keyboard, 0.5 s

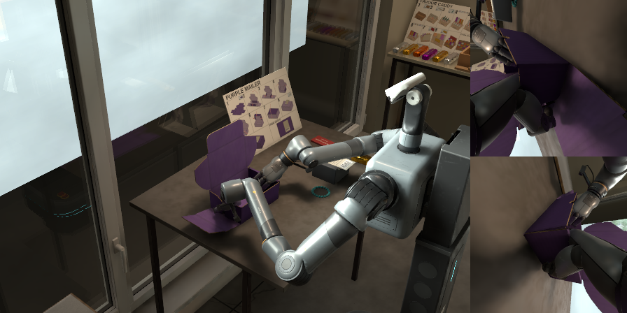R 109 1240 1788, -40 83 38, -67 2 -74, 9, tips 17 42 123, 25 67 123, 6 67 124, -14 65 121. L -60 1240 1631, -63 71 31, -63 -24 -74, 0, tips 18 -33 107, 24 -52 108, 6 -44 74, -13 -41 66. Camera 1263, 0 53 85, 100 0 0

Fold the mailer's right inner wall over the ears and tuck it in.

R> a1 s1 x2 L> a1 f10 s1 thumb 2 -10 -5 index -1 9 -6 middle 0 0 -4 ring 0 0 -4
